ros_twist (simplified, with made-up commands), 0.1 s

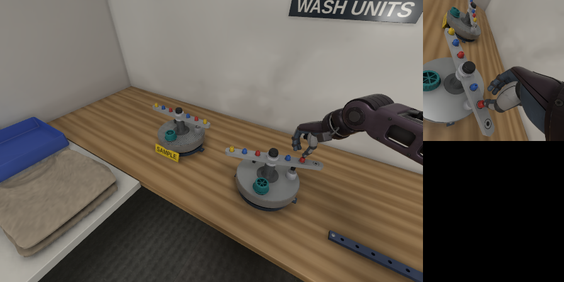R 605 34 174, 0 0 -100, 64 77 0, 17, tips 13 24 105, 20 54 105, 5 54 105, -9 34 55, -18 32 50. Base. Camera 125 43 539, 66 40 -63, 52 -85 0

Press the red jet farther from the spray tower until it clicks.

twist: {linear: {x: -0.005, y: -0.010, z: -0.039}, angular: {x: 0.00, y: 0.00, z: 0.00}}
gripper: {position: 0.017}
thumb: {thumb_x: 0.000, thumb_y: 0.000, thumb_z: 0.000}
index: {index_x: 0.000, index_y: 0.000, index_z: 0.000}
middle: {middle_x: 0.000, middle_y: 0.000, middle_z: 0.000}
ring: {ring_x: 0.000, ring_y: 0.000, ring_z: 0.000}
little: {little_x: 0.000, little_y: 0.000, little_z: 0.000}
cmd_vel: {linear: {x: 0.000, y: 0.000}, angular: {z: 0.00}}
